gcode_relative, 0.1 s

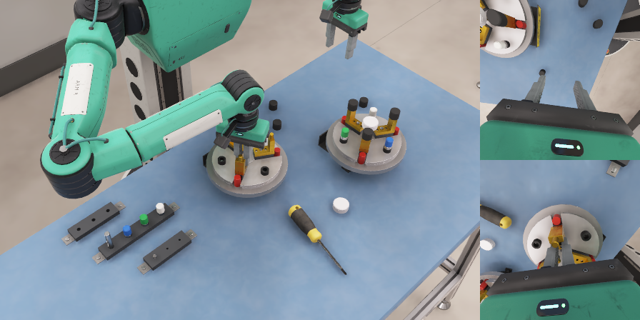R 459 -149 109, 0 0 -100, -86 -51 0, 8. L 394 238 198, 0 0 -100, -100 0 0, 56. Base. Camera 1135 -741 1116, -50 43 -75, 66 75 0

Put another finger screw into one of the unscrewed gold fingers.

T1 G91 G1 X0.3 Y-0.5 Z1.3 A0.0 B0.0 C0.0 S19.9
